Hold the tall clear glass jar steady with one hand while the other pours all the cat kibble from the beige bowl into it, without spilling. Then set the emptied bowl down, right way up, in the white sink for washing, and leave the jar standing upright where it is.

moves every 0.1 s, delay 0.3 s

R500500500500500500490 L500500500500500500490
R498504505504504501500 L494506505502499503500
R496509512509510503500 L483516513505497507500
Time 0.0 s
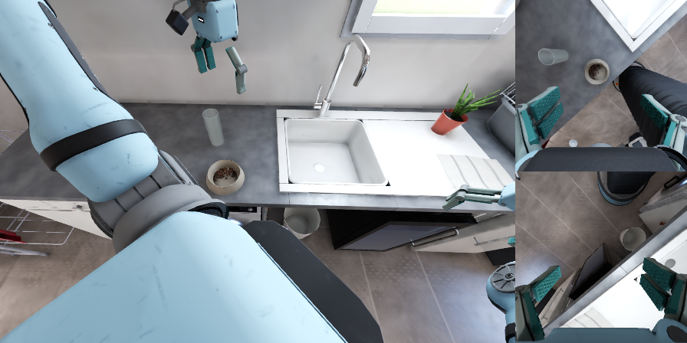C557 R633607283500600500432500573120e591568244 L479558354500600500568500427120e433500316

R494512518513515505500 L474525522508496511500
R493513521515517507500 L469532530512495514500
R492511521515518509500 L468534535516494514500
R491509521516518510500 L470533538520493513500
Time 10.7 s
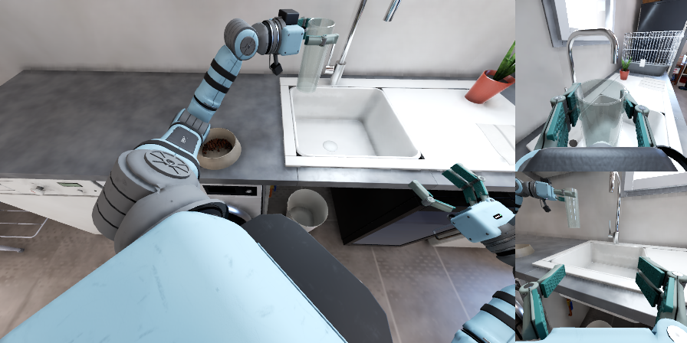C557 R607592306468505594595500532110e581606215 L544546387590510542542500409063e455582338

L540509470500522500500
L541513466500522500500
L541517464500521500500
L539521463500520501500
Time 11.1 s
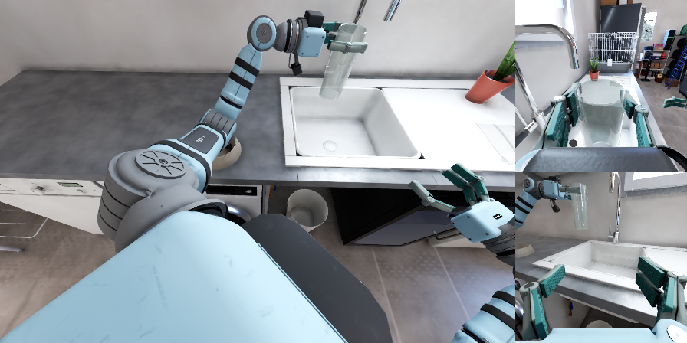C557 R607592306468505594595500532110e581606215 L564548375599510505505500400063e478583338

L538524461500520501500
L535526460500518501500
L531527461500517501500
L526526464499516501500
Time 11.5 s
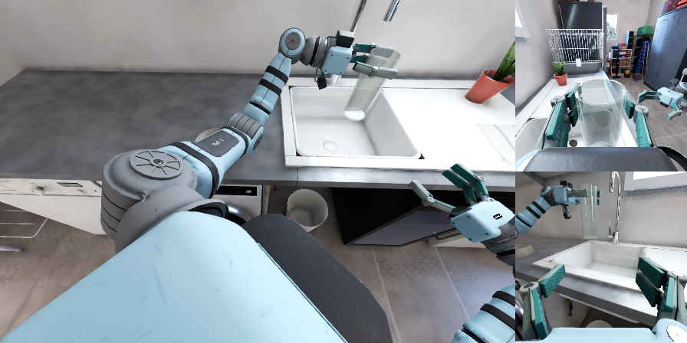C557 R607592306468505594595500532110e581606215 L581557358596509474474501404063e495582333

R499500501 L522525467500514502500
R495500512 L517522472500511502500
R491500524 L512519477500508501500
R488501531499500500500 L508516484500506501500
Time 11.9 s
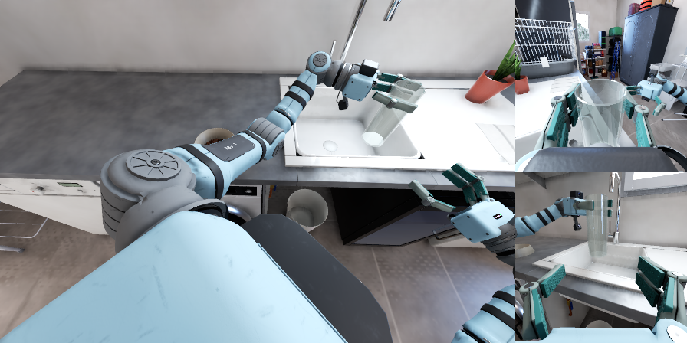C557 R606592307468505594595500533110e581606215 L594568343587509452451501413063e506581327

R487501534 L505512489500504501500
R488502534 L502506495500502501500
R488502532
R489501529
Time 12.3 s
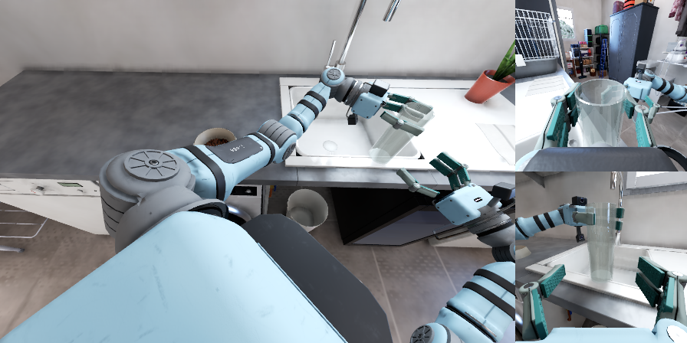C557 R603592318467505594594500533110e578605223 L598574335582509444444500417063e510580324

R491500525
R493501520
R495501515
R497500507
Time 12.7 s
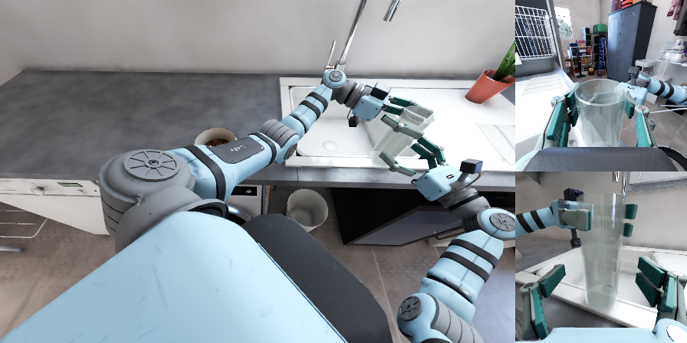C557 R597593332467505594594500533110e575599236 L598575335582510443443500418063e511579324

R499500502
hold
hold
R500500500500501500460
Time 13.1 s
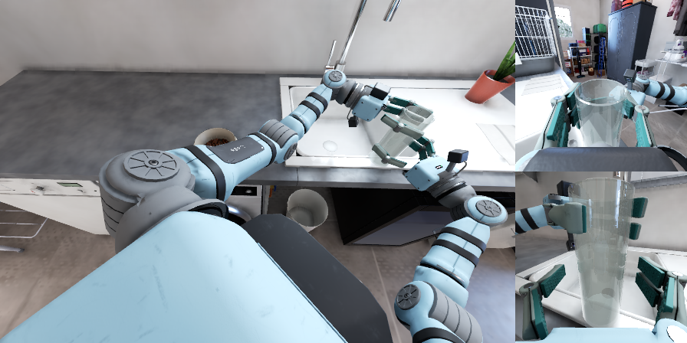C557 R596593337467505594594500533110e574597239 L598575335582510443443500418063e511579324

R500500500500501500460
R499500500500500500460
R499499499500500500460
R500499499500500500460
R500500500500500500490
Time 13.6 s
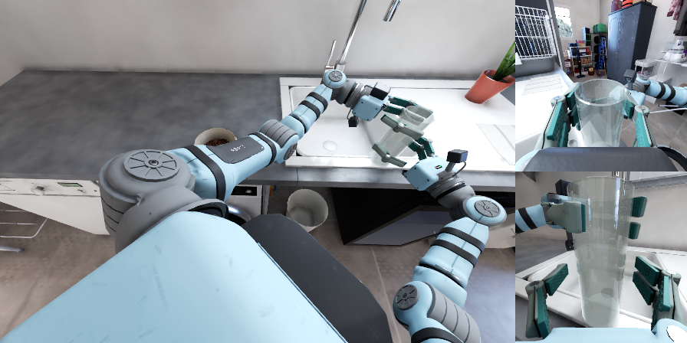C557 R596593337468505595595500532087e574597239 L598575335582510443443500418063e511579324

R500500500500500500490
R500500499500500500490
hold
hold
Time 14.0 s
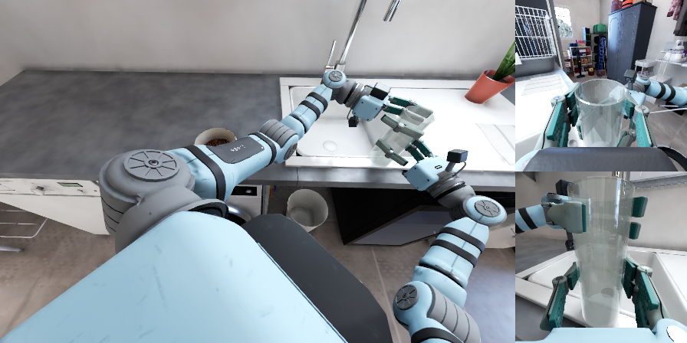C557 R596593337468505595595500532063e573597239 L598575335582510443443500418063e511579324

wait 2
L499500500501500500536
hold
R500499500
hold
L500500499
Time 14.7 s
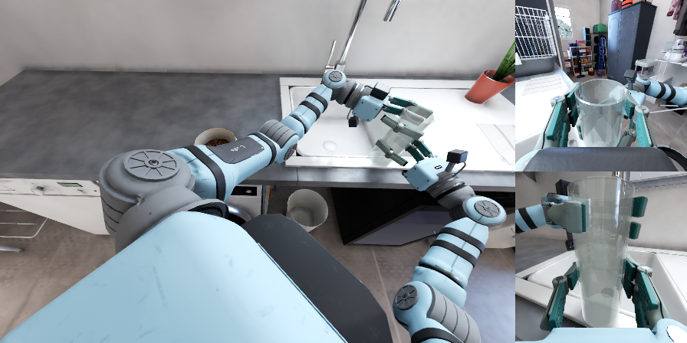C557 R596593337468505595595500532063e573598239 L598575335582510443443500418074e511579324

hold
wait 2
L486501509
L472502519501499501500
L461504524502498502500
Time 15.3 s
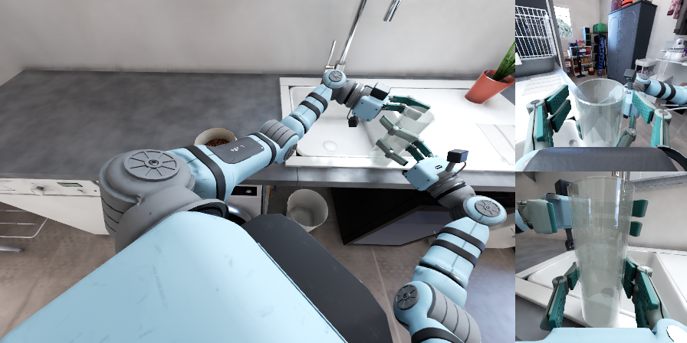C557 R596593337468506595595500532063e574597239 L598575334582510443443500418100e511579324

L454505524504499504500
L451506520505501505500
L449506516506502506500
L448507511508503508500
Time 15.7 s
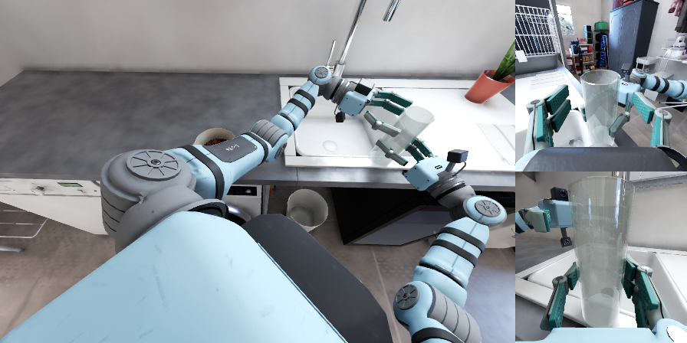C557 R596593337468505595595500532063e573597239 L588577341583513445444501417100e503583327

L447508507509505510500
L445509505510506511500
L447510504510505511500
L447511505510504511500
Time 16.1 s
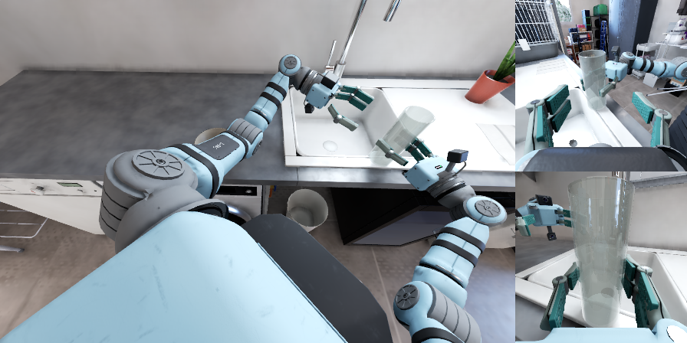C557 R596593337468505595595500532063e574597239 L566579349580526447444504417100e488586333

L447511507509503510500
L446511508508502508500
L447511508507501507500
L446510507507500507500
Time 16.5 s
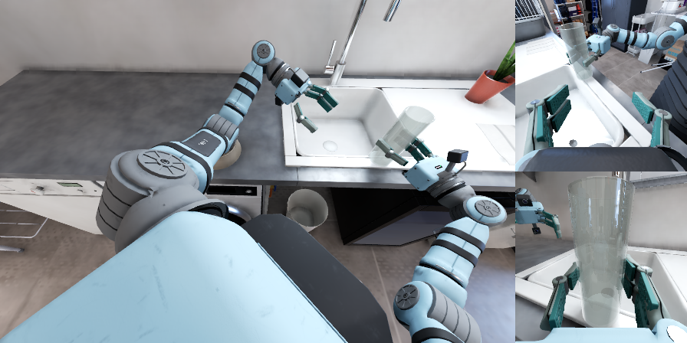C557 R596593337468505595595500532063e574597239 L540584352571549449439507421100e467585338

L446508505508500508500
L445507503508502511500
L445506502508504513500
L446506504509505515500
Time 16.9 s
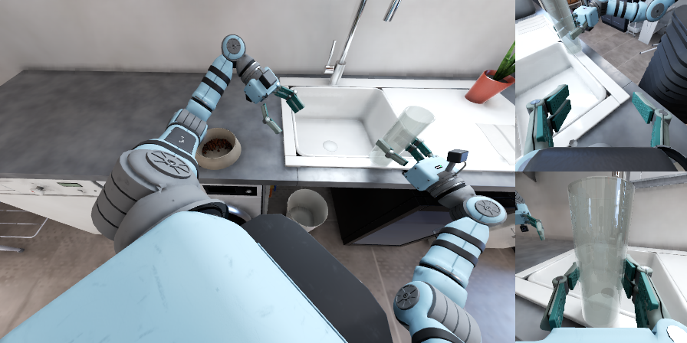C557 R596593337468505595595500532063e574597239 L520588355567560455439510422100e450581337

L448506506509506517500
L453506507507507516500
L461506508505506514500
L469507508504504512500
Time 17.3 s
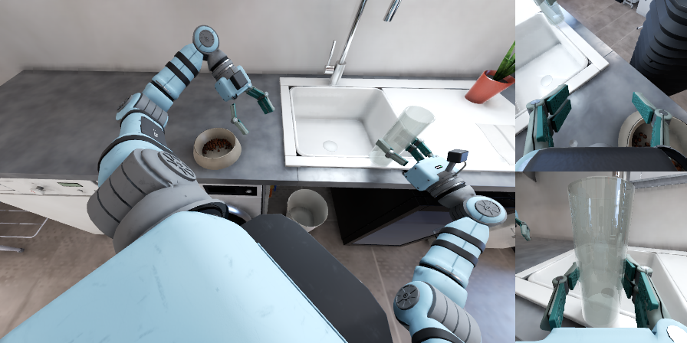C557 R596593337468505595595500532063e574597239 L494592358551578463433509426100e428564334

L478507506502502509500
L488504503501501505500
L496501500
hold
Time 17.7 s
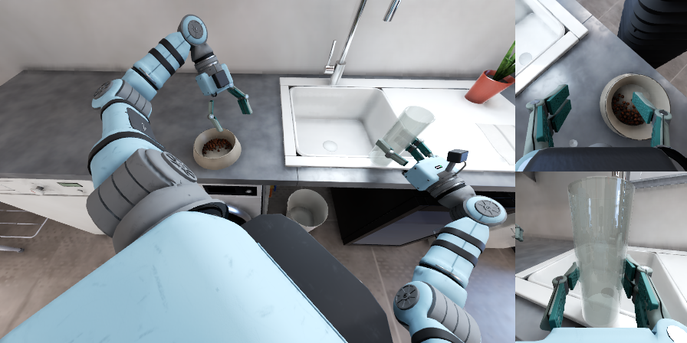C557 R596593337468506595595500532063e574597239 L480594361535587466428502431100e426561334

hold
L499500500500500500460
L500500500500500500460
L500500499500500500460
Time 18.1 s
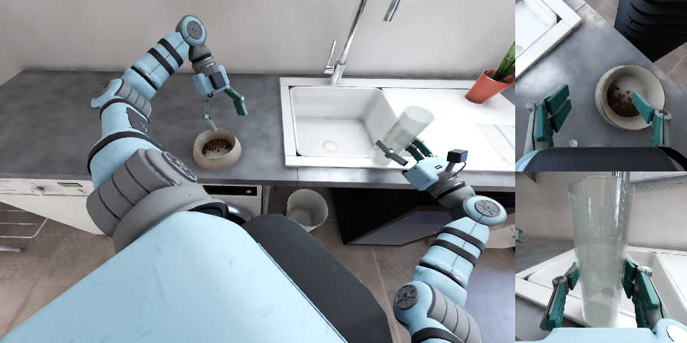C557 R596593337468505595595500532063e574597239 L477595362531589466427500432100e426561334

L500499499500500500460
hold
hold
L500501500
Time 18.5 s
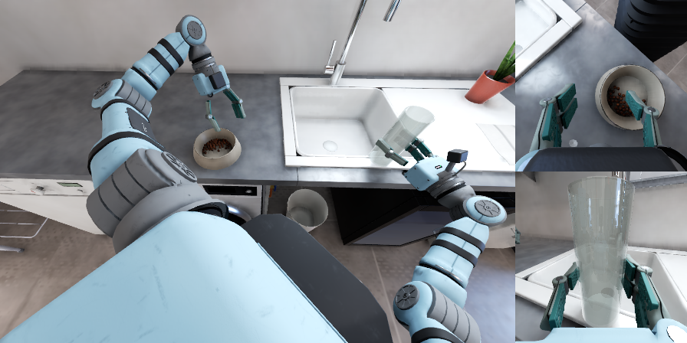C557 R596593337468506595595500532063e574597239 L477595362531589466427499432062e426560333

L500506500
L500512500
L499516500501501501500
L499517500
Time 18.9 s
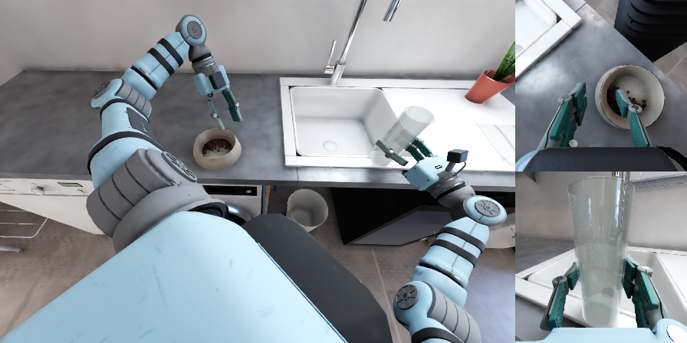C557 R596593337468506595595500532063e574597239 L477596362531589466427500432050e426561333

L500517500501500500500
L500517500
L500514500
L500511500
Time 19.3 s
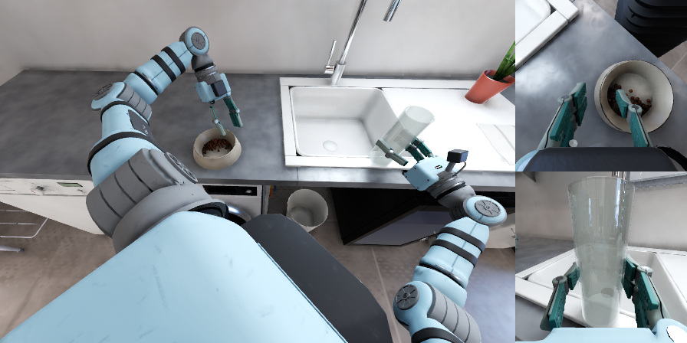C557 R596593337468506595595500532063e574597239 L476603362530589466426499432050e425562333

L500506500
hold
hold
hold
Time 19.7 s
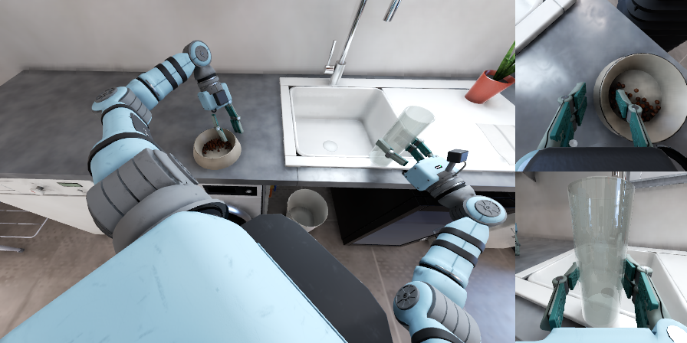C557 R596593337468506595595500532063e574597239 L477609362530589467427500432050e425564332

hold
L500499499500500500460
L500499499500500500460
L500500500500500500460
L500500500500500500462
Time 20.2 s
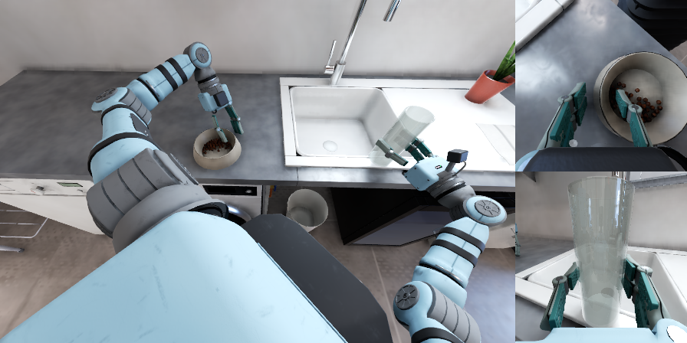C557 R596593337468506595595500532063e574597239 L476609362530589467427500432050e425564332

hold
hold
hold
hold
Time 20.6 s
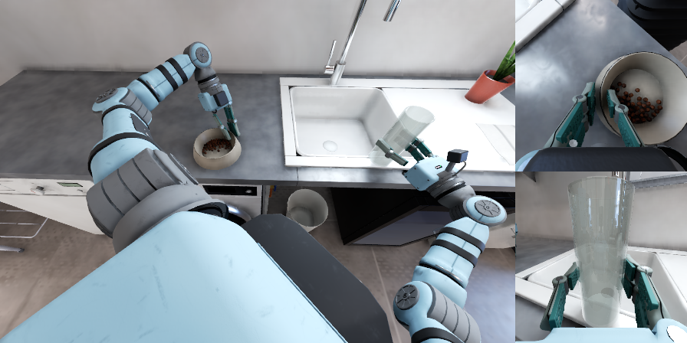C557 R596593337468506595595500532063e574597239 L477609362530589467427500432019e425564332

hold
L506490499500499498500
L514479499500498496500
L525474498500497493500
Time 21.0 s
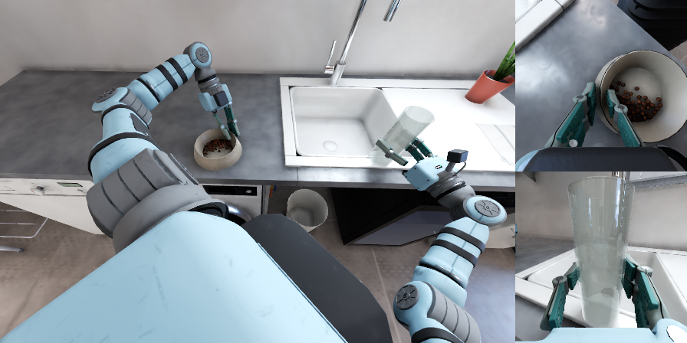C557 R596593337468506595595500532063e574597239 L477609362530589467427500432018e425564332

L534474497499496490500
L538475497498496489500
L540476498498496489500
L541477498498496489500
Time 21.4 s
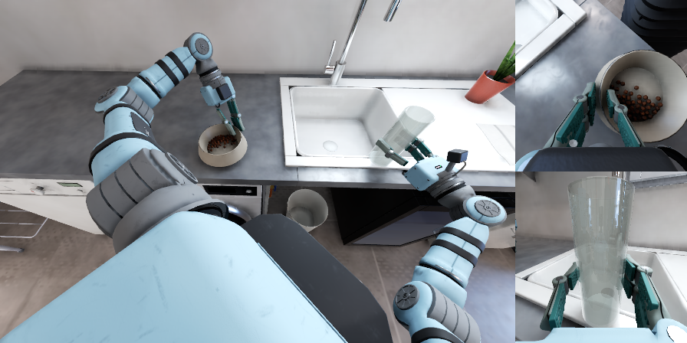C557 R596593337468506595595500532063e574597239 L484600362538587469429505430018e428566334

L541477498499496489500
L541477498499496489500
L541478498499496490500
L541478499498496490500
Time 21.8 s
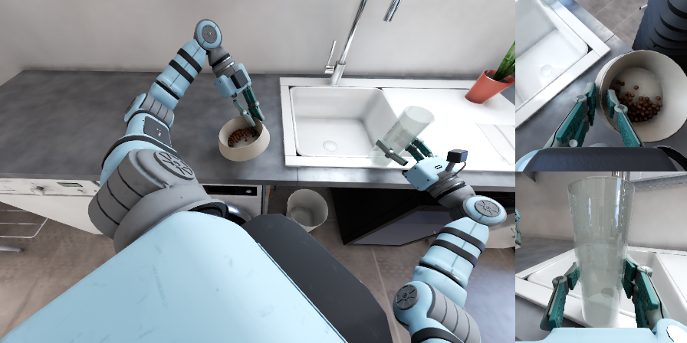C557 R596593337468506595595500532063e574597239 L501590361552580469435513425018e440573337

L540477499498497490500
L540476499499497491500
L541476499499497491500
L540477498499497491500
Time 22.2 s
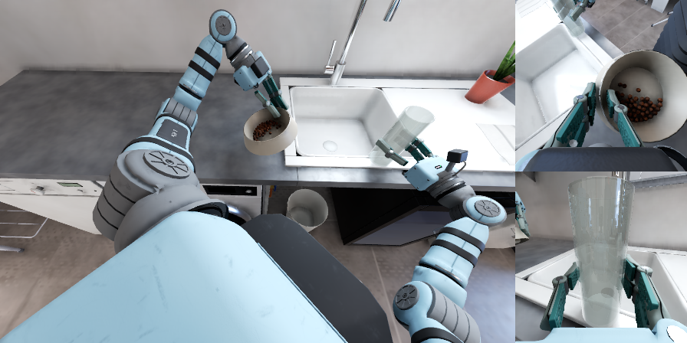C557 R596593337468506595595500532063e574597239 L519581360564571471441520422018e454577340

L540476498499497491500
L539476498499498491500
L538476498499498491500
L538475498499497491500
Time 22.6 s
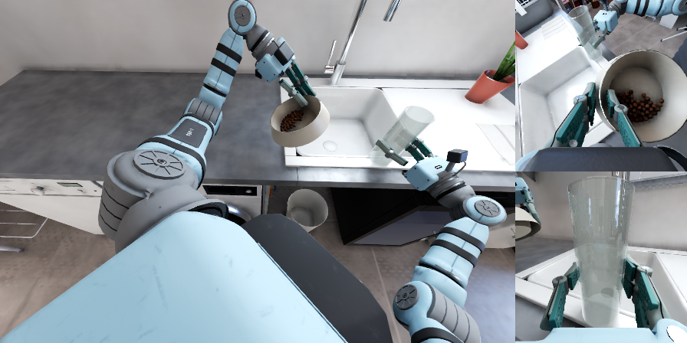C557 R596593337468506595595500532063e574597239 L536571360573562472447526419018e470576341

L539474497498497491500
L539474496498498491500
L539474496499498491500
L538474496499497491500
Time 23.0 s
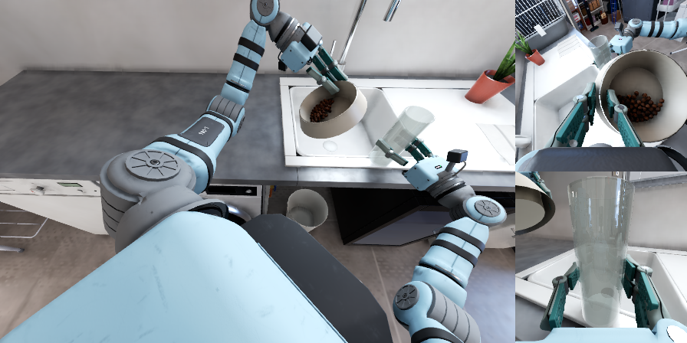C557 R596593337468506595595500532063e574597239 L553561359581552472452530417018e484573340

L538475496498497492500
R499499499 L539476495498497492500
L538477495498496492500
L540478495499496491500
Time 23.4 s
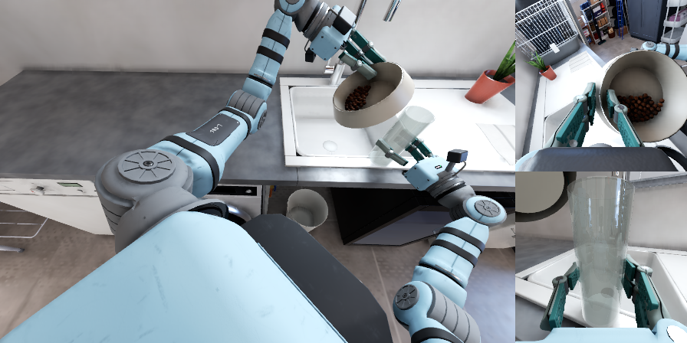C557 R596593337468506595595500532063e573597239 L570550357587542473458533416018e497567338

L541481495499496491500
L541485495499495492500
L541488495500495492500
L538492495501496492500
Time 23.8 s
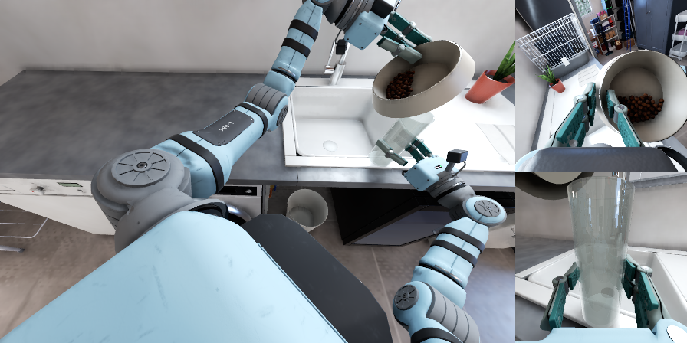C557 R596593337468506595595500532063e573598239 L585542356591532474463535414018e506563334

L532496495502496493500
L525498496503496494500
L519499497502497495500
L510500498501498497500
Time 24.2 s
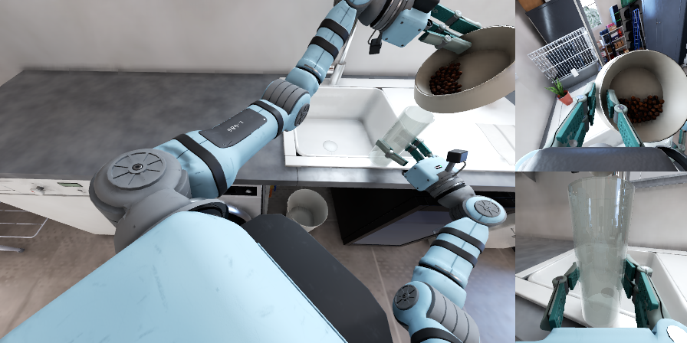C557 R596593337468506595595500532063e573598239 L603537353595522478471538412018e514557329

hold
hold
hold
hold
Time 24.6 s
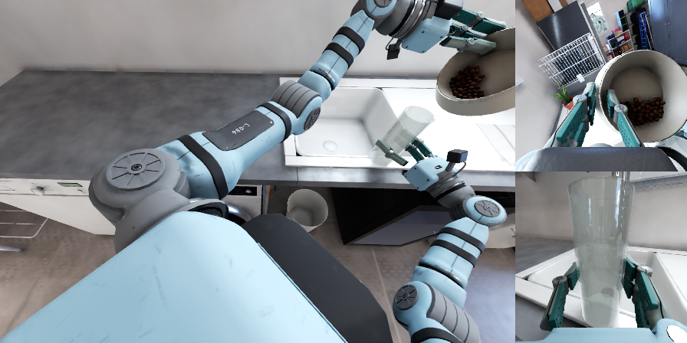C557 R596593337468505595595500532063e573597239 L611537352597516483478542412018e518557325

hold
hold
hold
hold
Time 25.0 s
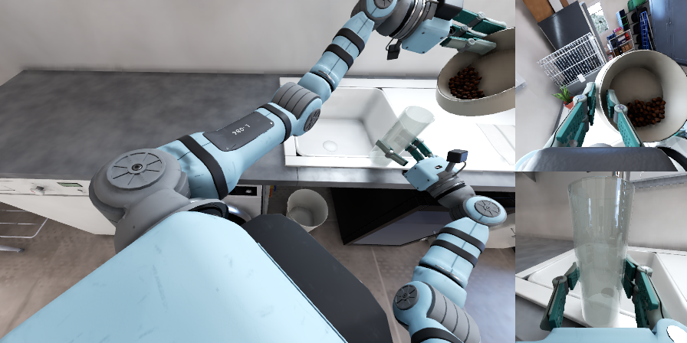C557 R596593337468506595595500532063e573597239 L611537352597516483478542412018e518557325

hold
hold
hold
hold
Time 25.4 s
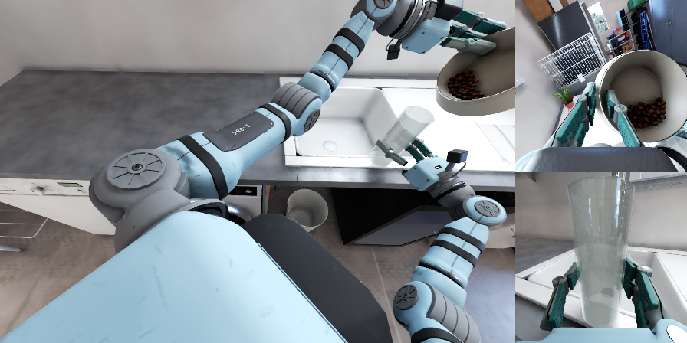C557 R596593337468506595595500532063e573597239 L611537352597516483478542412018e518557325

hold
L496501499500500495500
L493504499500500490500
L491506499500500487500
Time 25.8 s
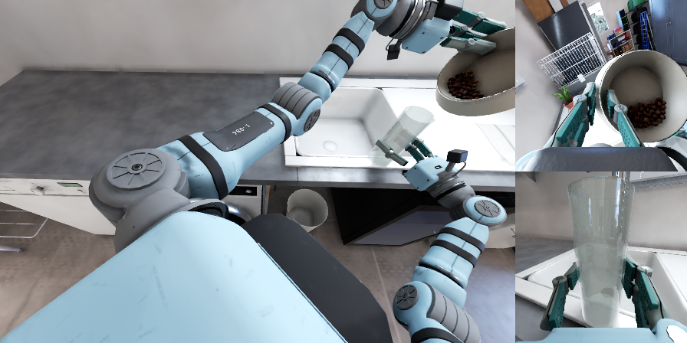C557 R596593337468505595595500532063e573597239 L612537352597516483478542412018e518557325

L490507499500500487500
L490504499501500488500
L491502499501501489500
L492501498500501489500
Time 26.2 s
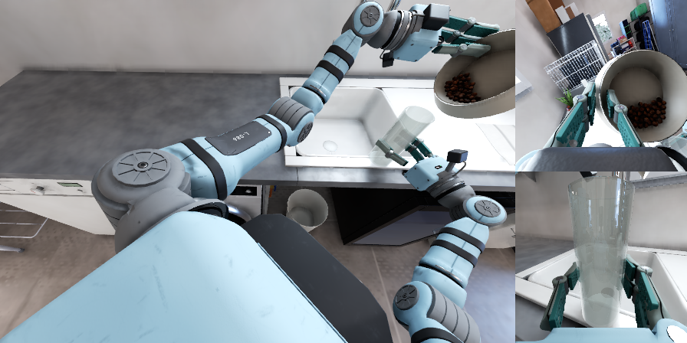C557 R596593337468506595595500532063e573597239 L609539352599502484485545412018e515570324

L492501499500500490500
L493501499501500491500
L494502499501500492500
L494501499500500494500
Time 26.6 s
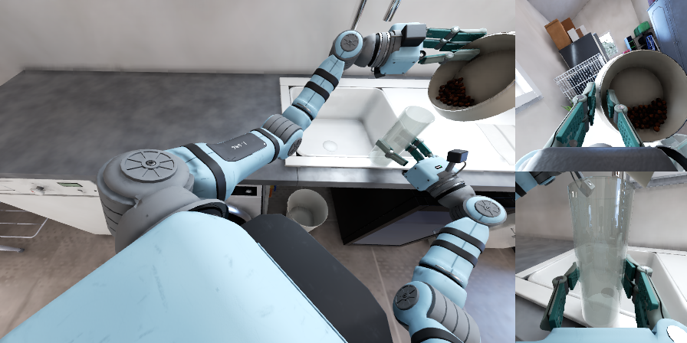C557 R596593337468506595595500532063e573597239 L605540352598488484491548413018e512577324

L495501499500500494500
L496501499500500495500
L496500499500500495500
L495500499500500495500
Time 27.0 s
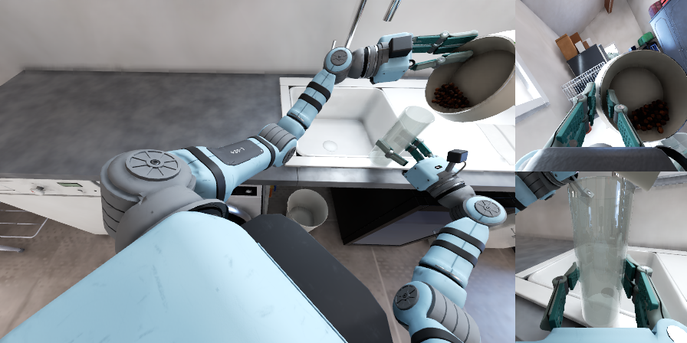C557 R596593337468506595595500532063e573597239 L602541352596476484497549413018e510583322

L495501499500501495500
L496501499500501495500
L496501499500500495500
L496501499500500495500
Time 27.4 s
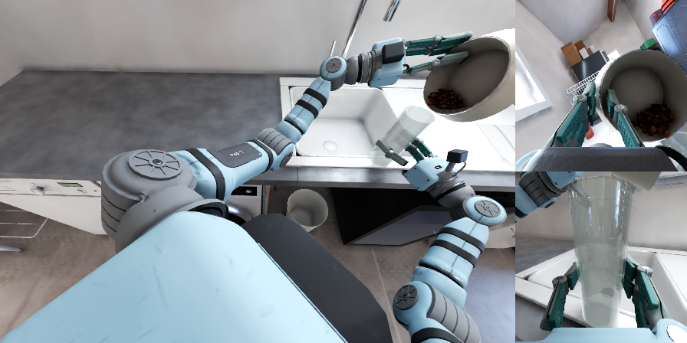C557 R596593337468505595595500532063e573597239 L601542352594470484501549413018e509585322

L496500499500500495500
L496500499500500495500
L496500499500500495500
L496500499500500495500
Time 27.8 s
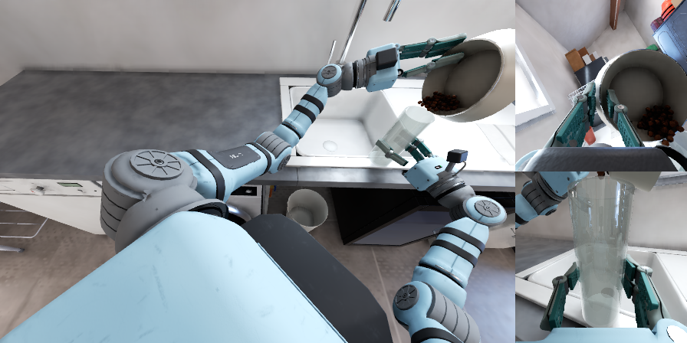C557 R596593337468506595595500532063e573597239 L599542352591463483504550413018e508587321

L496500499500500495500
L496500499501500495500
L496500500501500495500
L496500500500500495500
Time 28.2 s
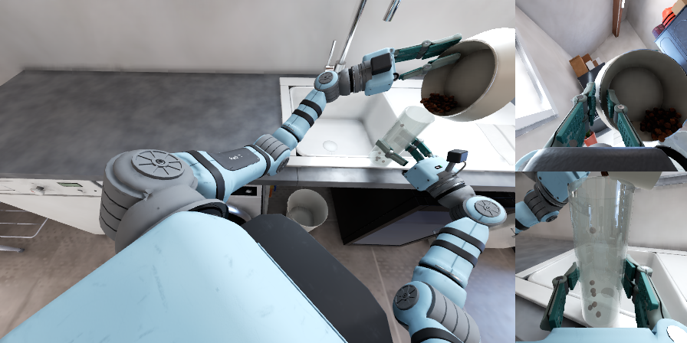C557 R596593337468506595595500532063e573597239 L597543351589457483508549413018e507588320

L496500499500500495500
L496501499500500495500
L496501499500500495500
L496500499500500496500
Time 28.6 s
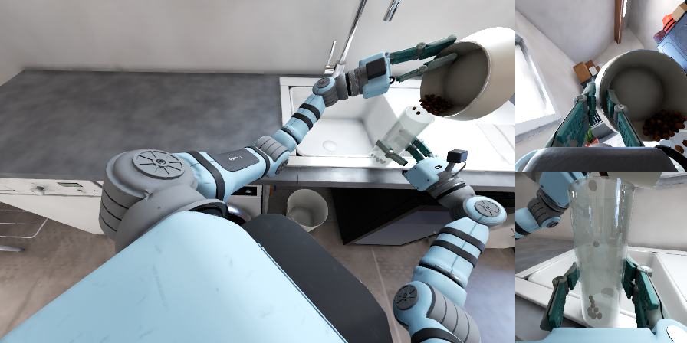C557 R596593337468506595595500532063e573598239 L595543352585450483512549414018e507589320

L496500499500500496500
L496501499500500495500
L496501499500500495500
L496500499500500495500
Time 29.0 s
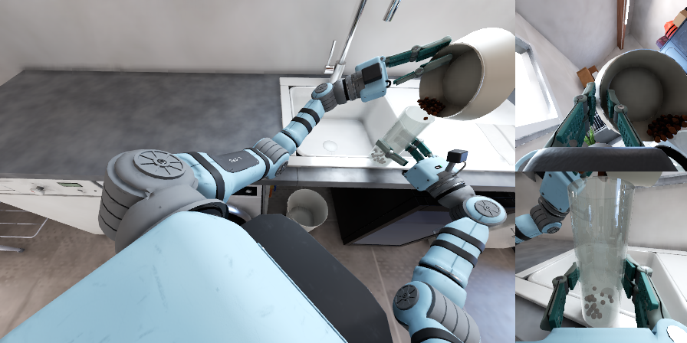C557 R596593337468506595595500532063e573597239 L594544351581444483515549414018e506590319

L496500499500500495500
L497501499500500496500
L497501499500500496500
L496501499500500495500
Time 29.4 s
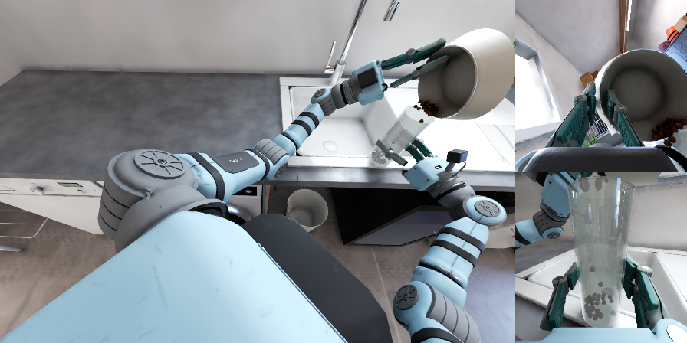C557 R596593337468506595595500532063e573598239 L592544351577438483519547414018e507591319

L496501499501500495500
L496501499501500495500
L496501499500500495500
hold
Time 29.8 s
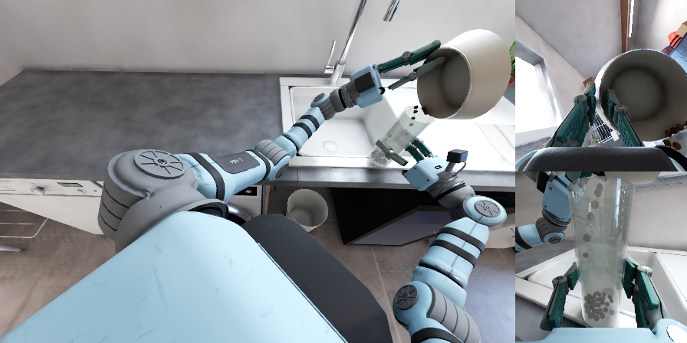C557 R596593337468506595595500532063e573598239 L591545351572433483522546414018e507590318

hold
hold
hold
L496492510496503506500
